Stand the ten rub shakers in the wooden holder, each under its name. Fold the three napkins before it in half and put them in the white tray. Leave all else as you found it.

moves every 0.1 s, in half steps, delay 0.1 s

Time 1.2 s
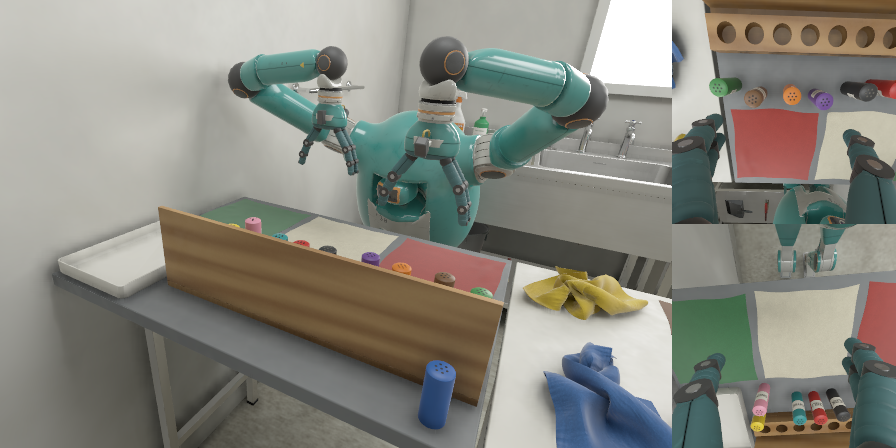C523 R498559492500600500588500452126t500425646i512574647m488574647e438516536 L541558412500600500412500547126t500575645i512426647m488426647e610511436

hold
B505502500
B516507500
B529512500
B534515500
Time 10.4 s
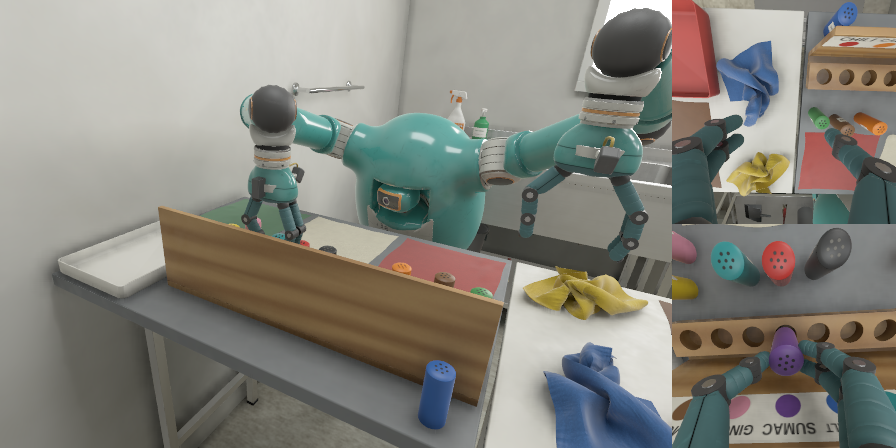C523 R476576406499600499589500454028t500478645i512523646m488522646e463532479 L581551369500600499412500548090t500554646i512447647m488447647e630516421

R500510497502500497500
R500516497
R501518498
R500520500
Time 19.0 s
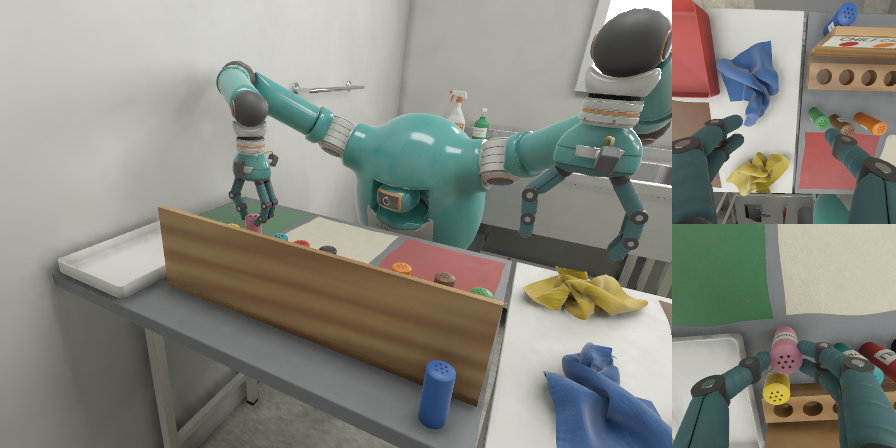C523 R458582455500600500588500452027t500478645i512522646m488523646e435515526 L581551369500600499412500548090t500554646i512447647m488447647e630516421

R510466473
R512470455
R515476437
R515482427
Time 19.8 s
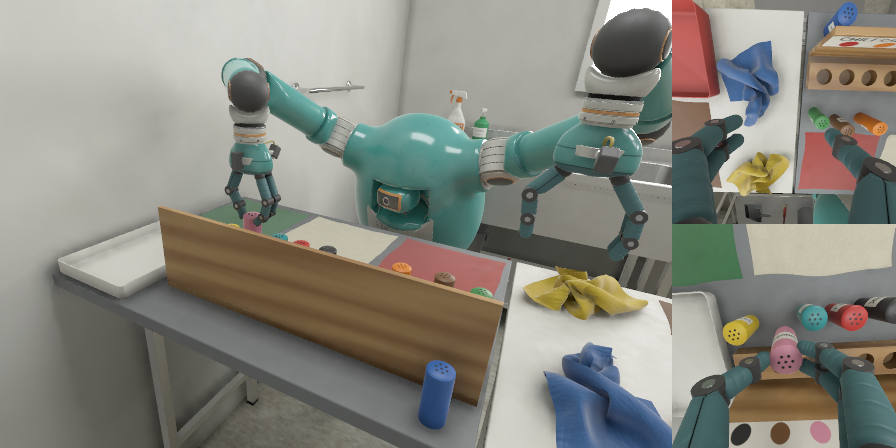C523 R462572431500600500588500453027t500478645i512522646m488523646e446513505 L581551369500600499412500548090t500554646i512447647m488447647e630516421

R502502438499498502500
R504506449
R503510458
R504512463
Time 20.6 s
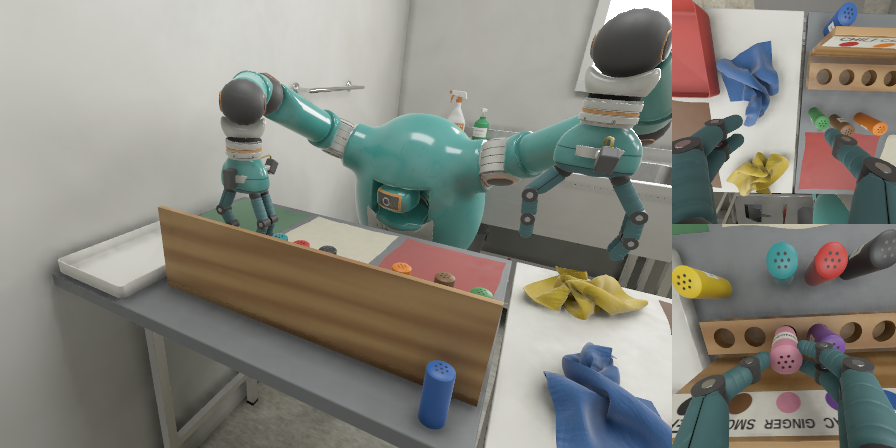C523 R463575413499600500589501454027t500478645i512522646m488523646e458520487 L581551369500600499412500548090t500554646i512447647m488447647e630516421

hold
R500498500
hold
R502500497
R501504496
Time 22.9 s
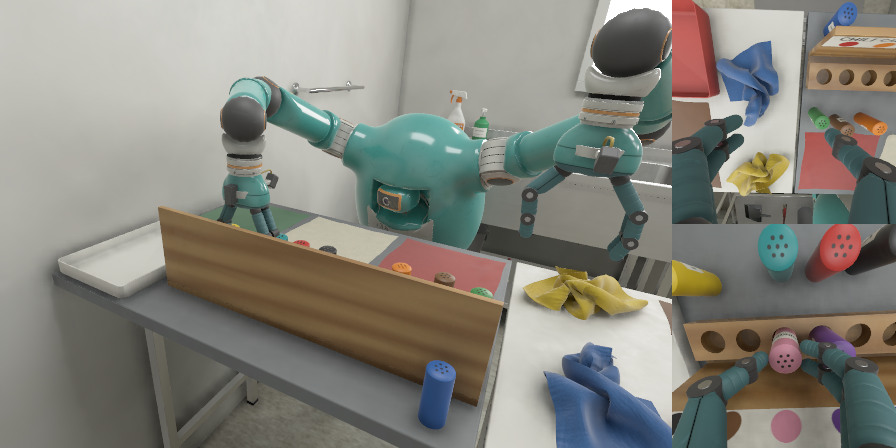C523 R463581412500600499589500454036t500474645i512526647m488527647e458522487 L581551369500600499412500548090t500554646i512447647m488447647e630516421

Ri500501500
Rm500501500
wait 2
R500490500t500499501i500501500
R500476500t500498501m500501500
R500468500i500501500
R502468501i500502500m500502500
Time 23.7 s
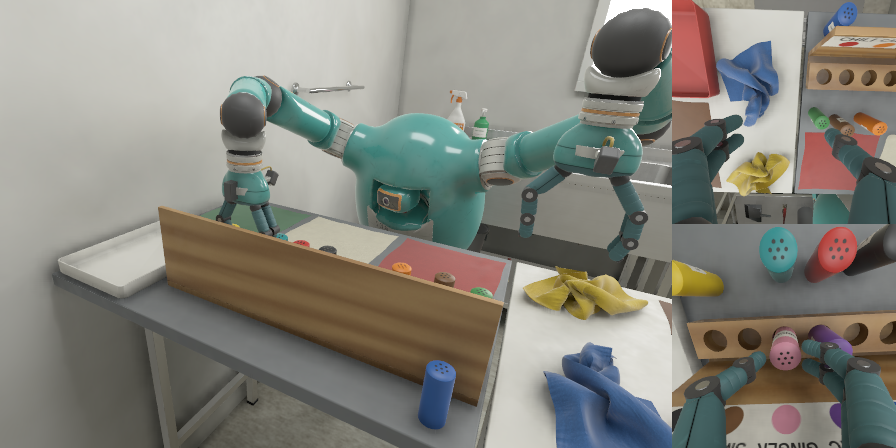C523 R463579412500600499589500454040t500471646i512528647m488528647e458521487 L581551369500600499412500548090t500554646i512447647m488447647e630516421

R513474499500496500500m500501500
R527480497499492502500t500498500i500502500m500502500
R545486495499488502500
R562488492499484502500t500497500i500502500m500502500e524486490
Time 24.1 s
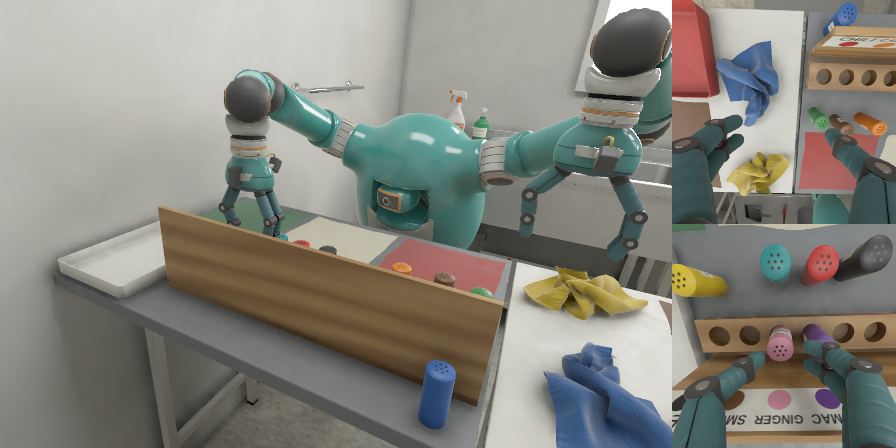C523 R466573412499600499590500457042t500470646i512529647m488529647e460519486 L581551369500600499412500548090t500554646i512447647m488447647e630516421

R580488488497480500500i500502500m500502500e534482487
R589488485497476500500t500497500i500503500m500503500
R595494487497474500500
R598494486496474499500t500498500i500503500m500503500
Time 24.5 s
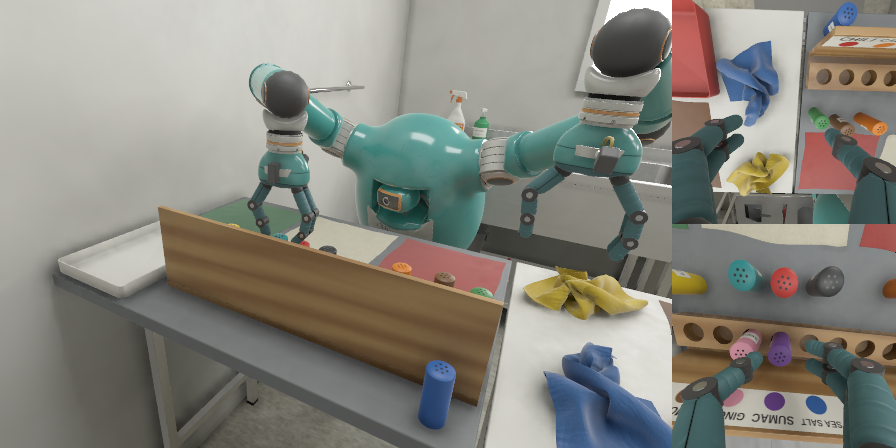C523 R483570409499600497596501471047t500467646i512531647m488531647e466516484 L581551369500600499412500548090t500554646i512447647m488447647e630516421

R593494487496476499500m500502500e544494480
R587496488497478500500t500498500i500502500m500502500e548494480
R586500490498478499500e548498480
R586504490498478499500t500497500i500502500m500502500
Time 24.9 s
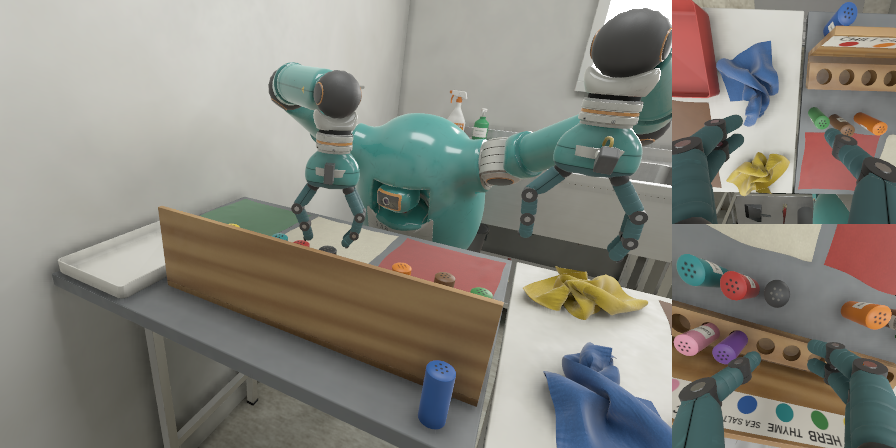C523 R503569407499600494599501489051t500465646i512534647m488534647e476515479 L581551369500600499412500548090t500554646i512447647m488447647e630516421

R590506491498478499500t500498500i500502500
R594508488498478499500t500498500i500503500m500503500
R597512488498478499500
R596512490499478502500t500498500i500502500e573514483
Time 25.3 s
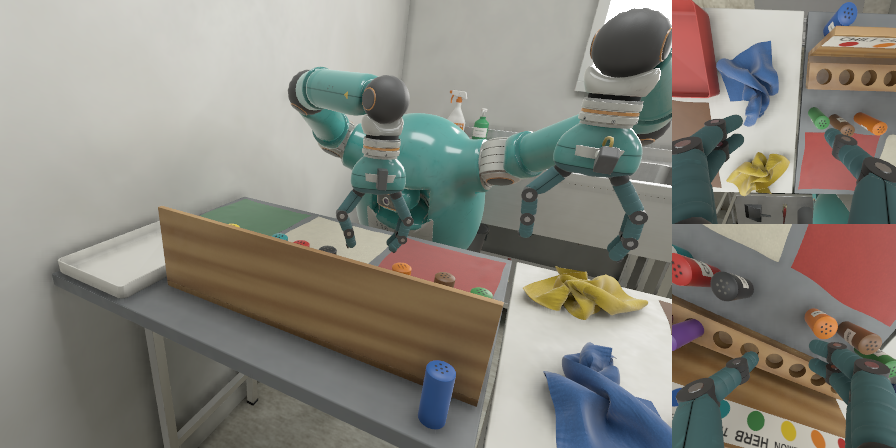C523 R523570404500600493600500505056t500463646i512536647m488536647e488517474 L581551369500600499412500548090t500554646i512447647m488447647e630516421

R592512492499478502500m500502500e575514487
R586512493498480499500t500498500i500502500e570518488
R573512493498484499500e563520491
R561508494498486499500
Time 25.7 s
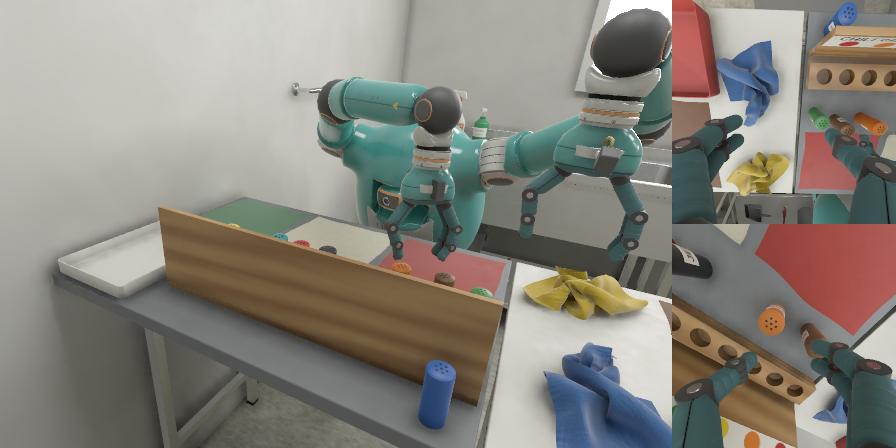C523 R543573403501600493598500522059t500461646i512537647m488538647e504521471 L581551369500600499412500548090t500554646i512447647m488447647e630516421

R542506496500490500500
R527504497500494500500
R514502498
hold
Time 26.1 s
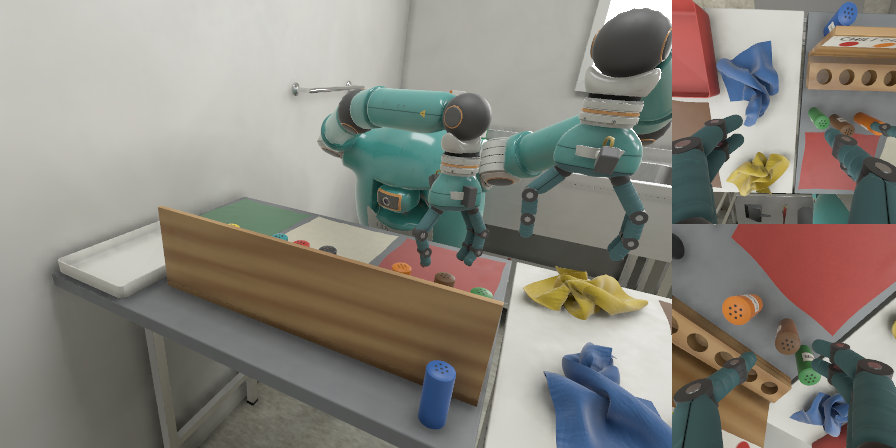C523 R553575402502600493596501529061t500461646i512538647m488538647e514525470 L581551369500600499412500548090t500554646i512447647m488447647e630516421

hold
R498508499t500501500i500499500m500499500
R498516499t500503500i500497500m500497500
R498522499t500504500
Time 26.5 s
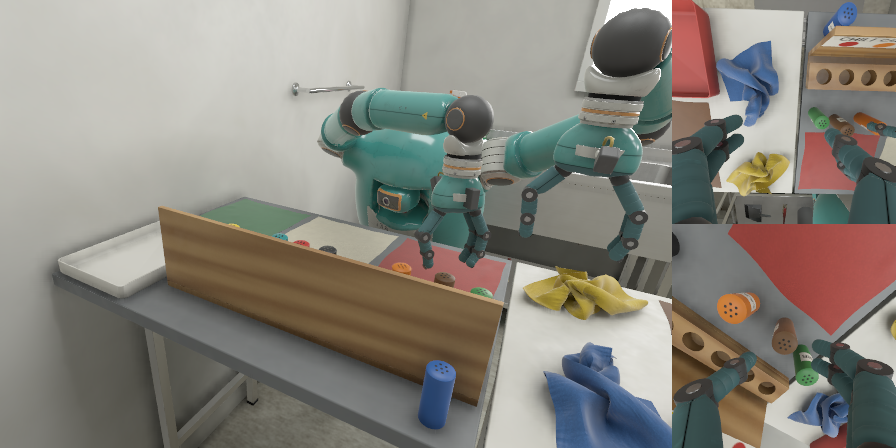C523 R553576401502600493596500529060t500461646i512538647m488538647e514526470 L581551369500600499412500548090t500554646i512447647m488447647e630516421

R498526499500500497500t500503500i500497500
R500528500t500504499i500497500m500497500
R500528500t500502500
R500524500t500504500i500497500m500497500
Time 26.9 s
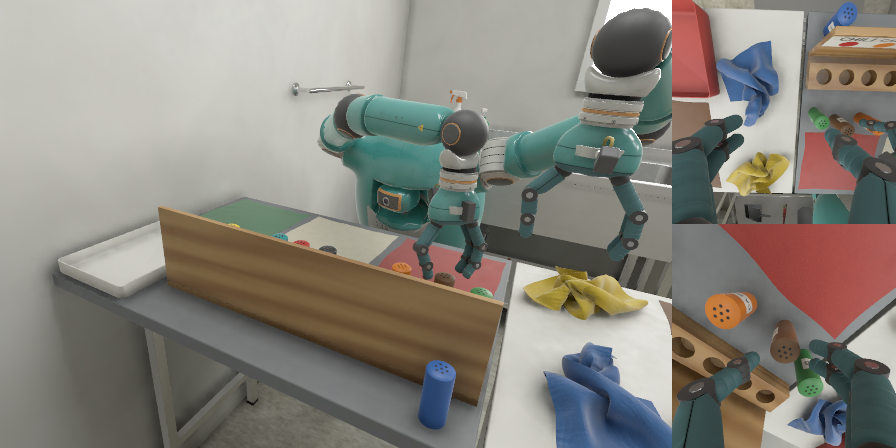C523 R553581401503600492596499529053t500465645i512535647m488535647e512527469 L581551369500600499412500548090t500554646i512447647m488447647e630516421

R500518500t500500501i500499500m500499500
R500510500t500499500
hold
hold
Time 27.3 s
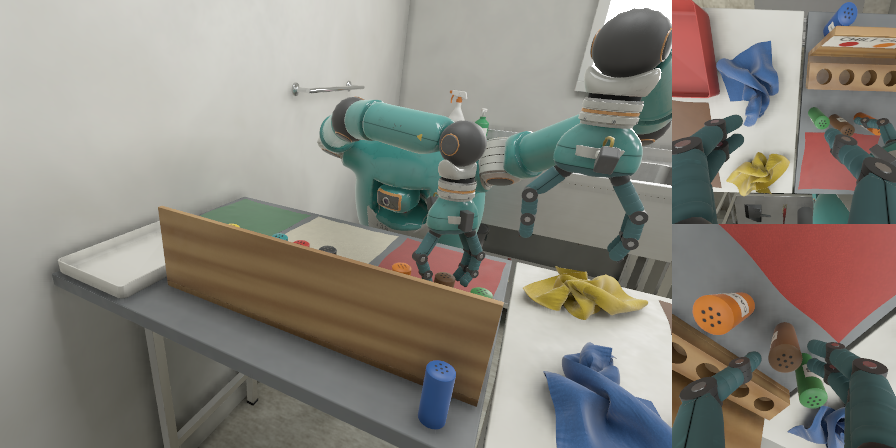C523 R553585401503600492596499529051t500466646i512533647m488533647e511529468 L581551369500600499412500548090t500554646i512447647m488447647e630516421

Rt500505500i500496500m500496500
Rt500512500i500488500m500488500
Rt500512500i500488500m500488500
Rt500511500i500488500m500488500
Rt500504499i500497499m500497499
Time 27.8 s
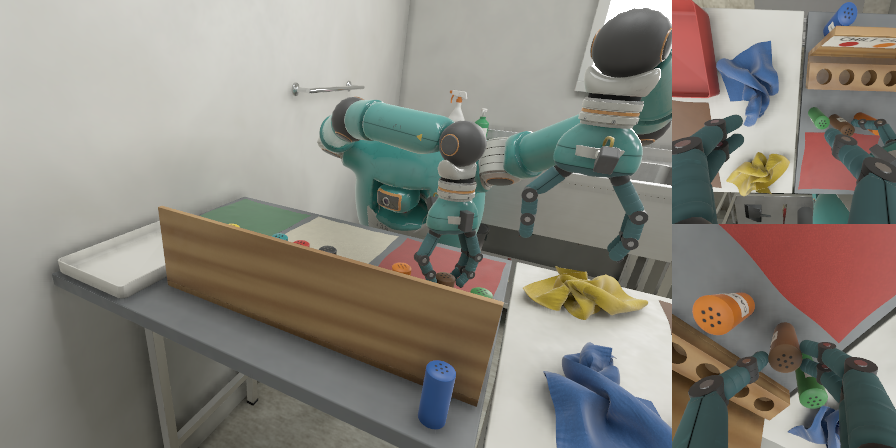C523 R553585401503600492596499529031t500476646i512524647m488523647e510529468 L581551369500600499412500548090t500554646i512447647m488447647e630516421

Rt500508497i500494498m500496498
Rt500513495i500491497m500493497
Ri500490497
Rt500513496i500489497m500491498
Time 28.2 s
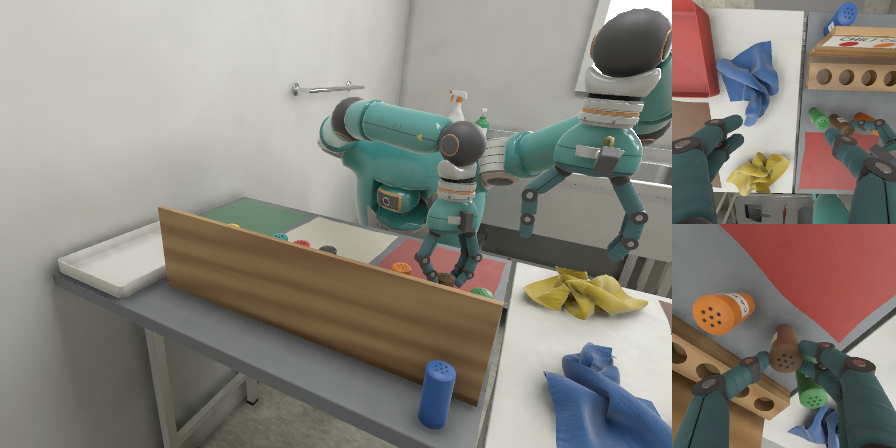C523 R553585401503600492596499529028t500478645i512523647m488522646e510529468 L581551369500600499412500548090t500554646i512447647m488447647e630516421

Ri500488497
Rt500510497i500490497m500493498
Rt500508498i500491498m500494499
hold
R500498500
R500486503t500509497
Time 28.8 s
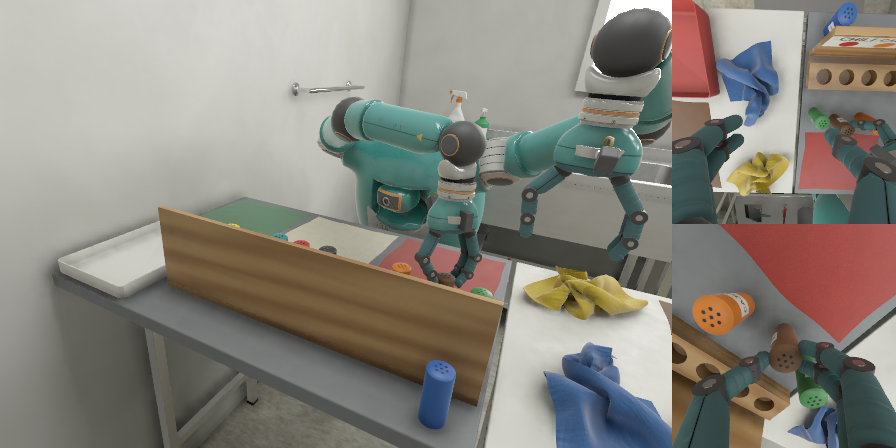C523 R553585401503600492596499529028t500477645i512523647m488521646e510529468 L581551369500600499412500548090t500554646i512447647m488447647e630516421

R499472504
R495458507e503470510
R495446511t500510497m500494498e499464512
R488438521499504502500t500511497i500490497m500493498
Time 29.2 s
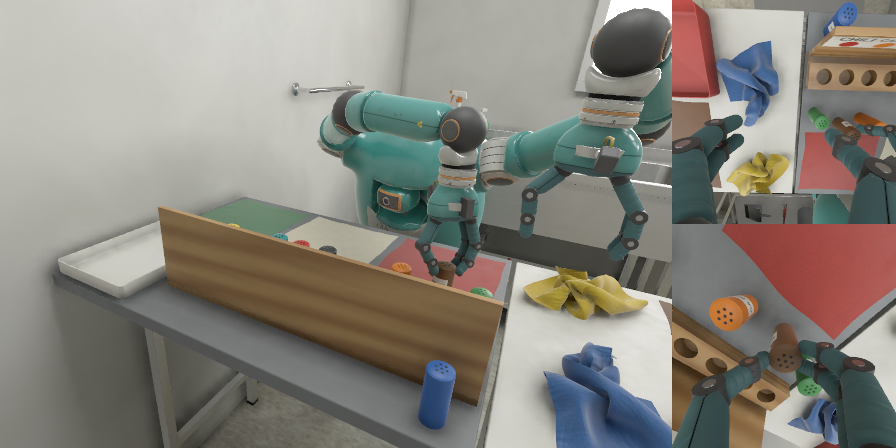C523 R553578402503600492596499529028t500477645i512523647m488521647e511526469 L581551369500600499412500548090t500554646i512447647m488447647e630516421

R477436533500508503500t500512496i500489497m500492498
R463438538500512500500t500513495i500489496m500491497
R454448541500514500500
R443464535502516501500e439458530
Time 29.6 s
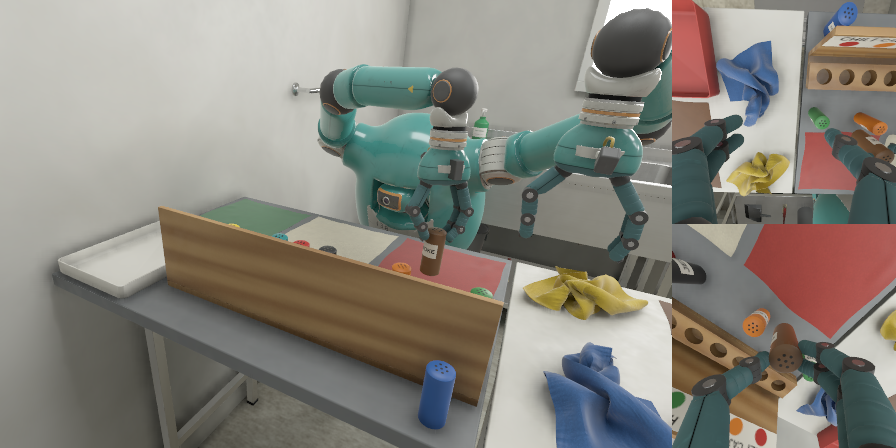C523 R547565410502600492597500523027t500478645i512523647m488521646e503516473 L581551369500600500412500548090t500554646i512447647m488447647e630516421

R435480530502518501500e440466529
R427488524500520500500e433476528
R416490521500520500500e430482529
R408492518501522498500t500510497i500490497m500493498e432486530
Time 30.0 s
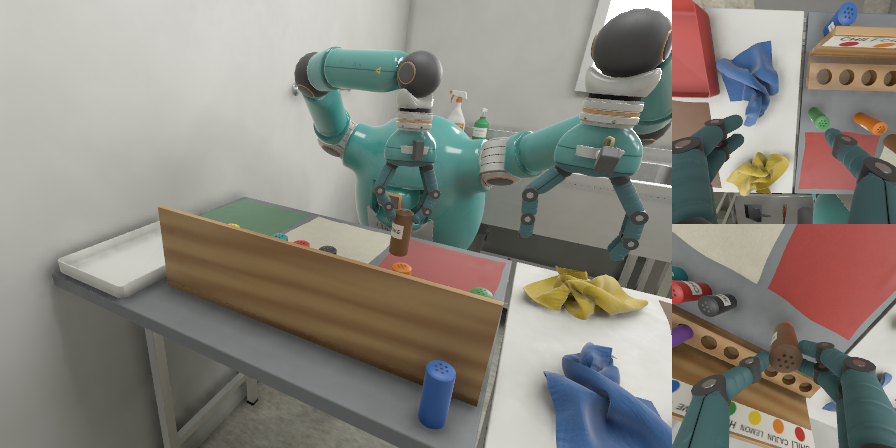C523 R532560416500600491600501509027t500478645i512523646m488521646e489508480 L581551369500600500412500548090t500554646i512447647m488447647e630516421

R404492518502522501500t500508498i500492498m500495499
R401494515502522501500t500510497i500491497m500494498
R400496512500522500500t500511496i500490497m500493498e440498533
R403498512500522500500t500513496i500489497m500492498e447498533
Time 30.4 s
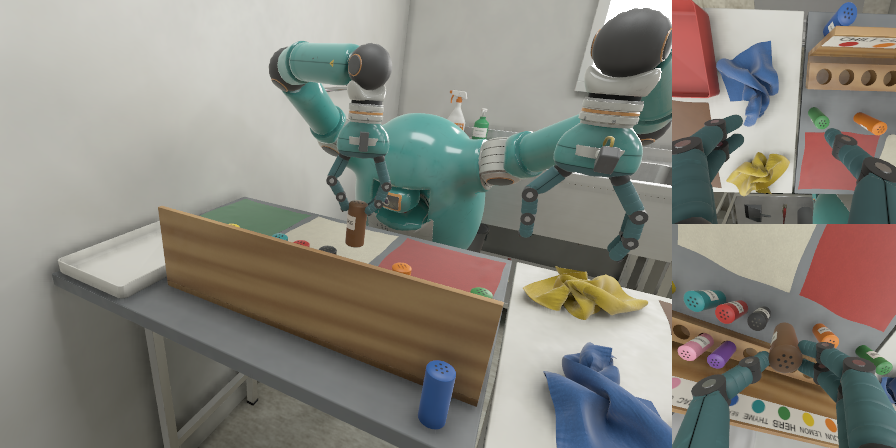C523 R511559419499600492600500492028t500477645i512523646m488521646e474506487 L581551369500600499412500548090t500554646i512447647m488447647e630516421

R406498512500522500500e452500532
R405500513502522501500m500492497e454504531
R401502511502520501500e456506530
R397506510500520500500e456510530
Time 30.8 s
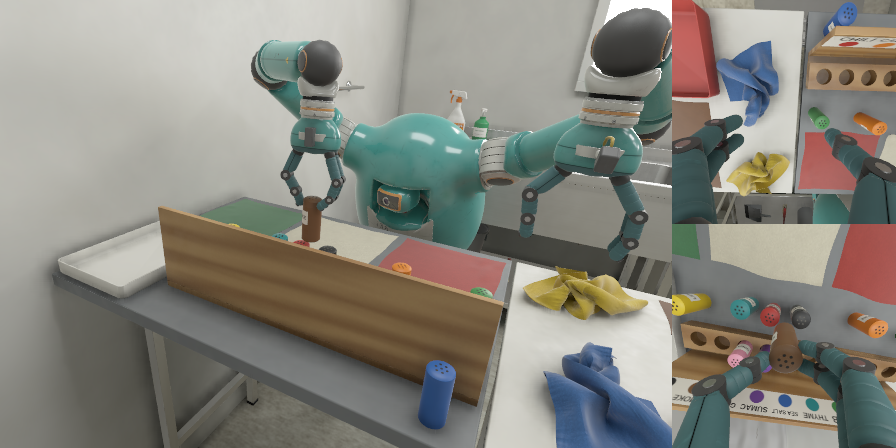C523 R490559422498600492597500476027t500478645i512523647m488521646e462506494 L581551369500600499412500548090t500554646i512447647m488447647e630516421

R395510509500520500500e459514527
R401510508500520503500e465516522
R409512504500518503500e474514516
R425514498500514500500e483512507
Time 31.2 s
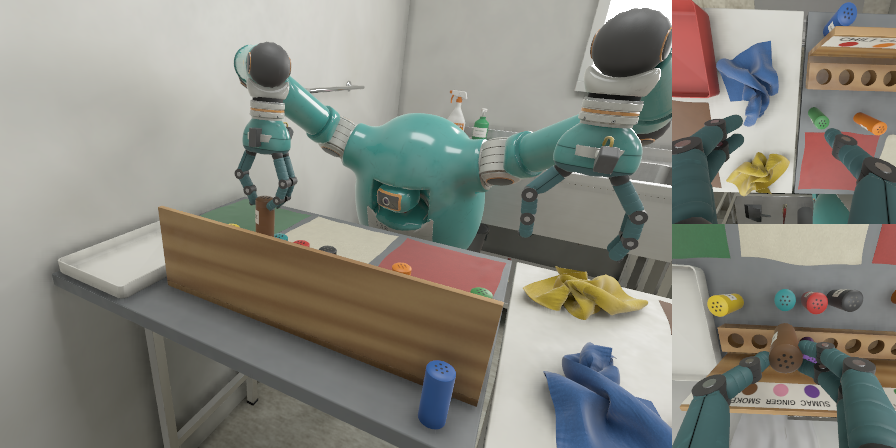C523 R467561424496600493592501462027t500478645i512523647m488521646e454509500 L581551369500600499412500548090t500554646i512447647m488447647e630516421

R441516493500510500500
R459524488500506500500
R469532485500504500500
R477538484
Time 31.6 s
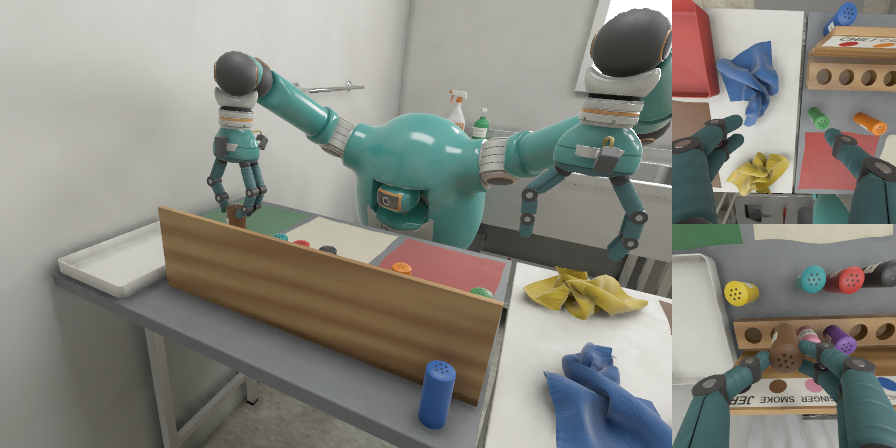C523 R456565422497600493590500455027t500478645i512523647m488521646e450512500 L581551369500600499412500548090t500554646i512447647m488447647e630516421

R480542486499502502500
R486538488
R489526492
R495514497t500508498i500492498m500495499
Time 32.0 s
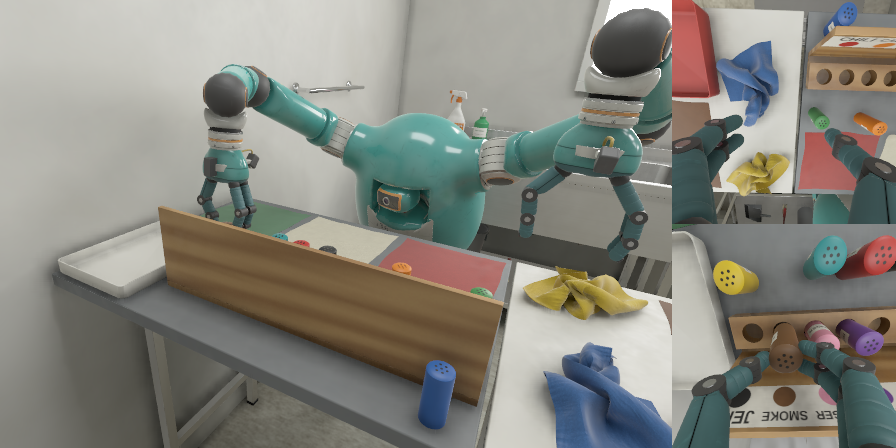C523 R452574419496600493589500454027t500478645i512523647m488521646e449517498 L581551369500600499412500548090t500554646i512447647m488447647e630516421

hold
Rt500509497
R500498500
hold
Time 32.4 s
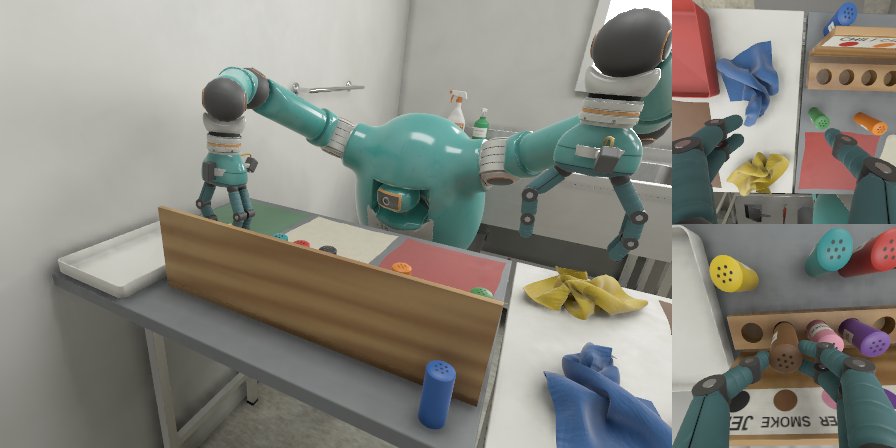C523 R451575419496600493589500454028t500478646i512523647m488521646e449518497 L581551369500600499412500548090t500554646i512447647m488447647e630516421

R498502499501500498500
R498506496
R500512497503500500500
R500516500
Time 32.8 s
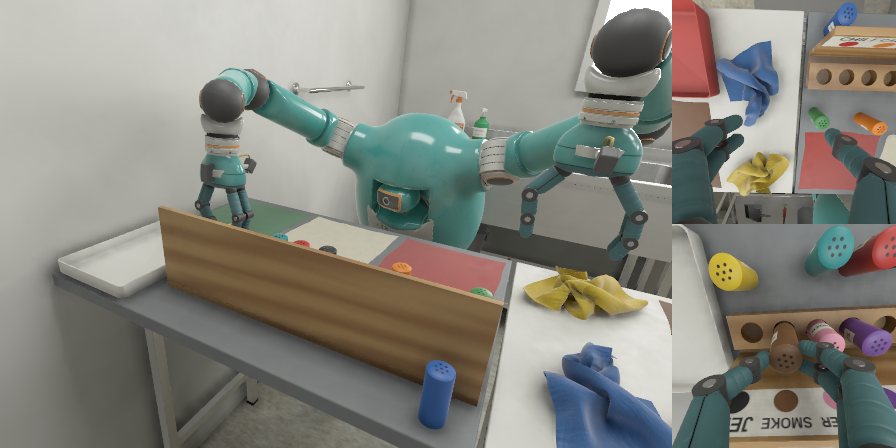C523 R451576418497600493589500454028t500478645i512523647m488522646e449519497 L581551369500600499412500548090t500554646i512447647m488447647e630516421

R500520500
R500522500t500510497i500490497m500493498
R500520500t500511496i500489497m500492498e499502502
R500514500t500512495i500488496m500491497
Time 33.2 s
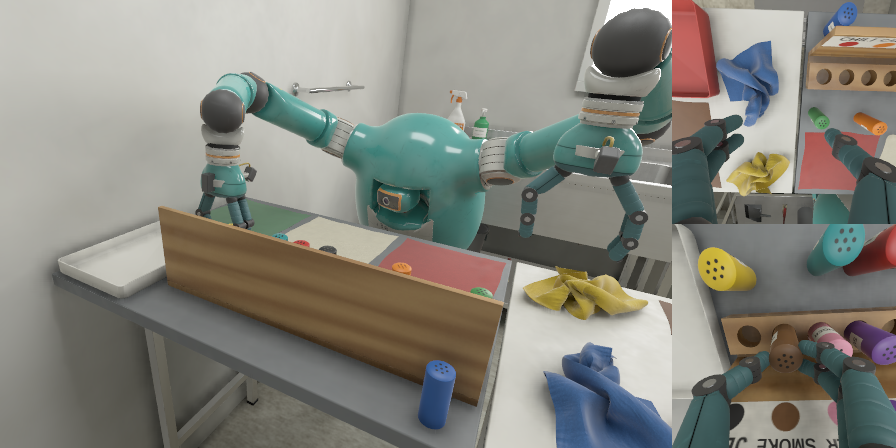C523 R451580418497600494589500454028t500478645i512523647m488521646e449521496 L581551369500600499412500548090t500554646i512447647m488447647e630516421

R500506500
Rt500512496
Rm500492498
hold
